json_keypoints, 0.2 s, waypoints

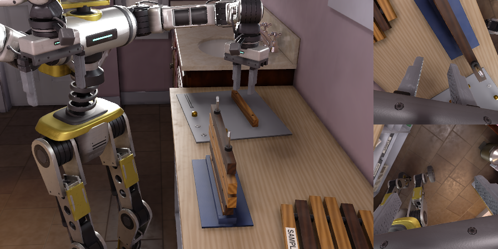R 336 -322 437, 0 0 -100, 0 -100 0, 110. L 505 155 337, 0 0 -100, -100 5 0, 37. Base. Camera 1054 -799 778, -55 70 -46, 78 62 1
{"right": {"points": [335.5, -322.2, 556.9, 335.5, -257.0, 437.0, 335.5, -387.0, 436.8]}, "left": {"points": [504.5, 155.0, 456.9, 476.0, 156.6, 336.9, 533.2, 153.5, 336.9]}, "base": [0.0, 0.0, 0.000]}

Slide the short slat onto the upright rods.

{"right": {"points": [335.7, -321.9, 557.3, 335.7, -256.8, 437.4, 335.7, -386.8, 437.3]}, "left": {"points": [485.9, 206.9, 455.9, 456.4, 206.6, 336.1, 513.6, 208.0, 335.7]}}
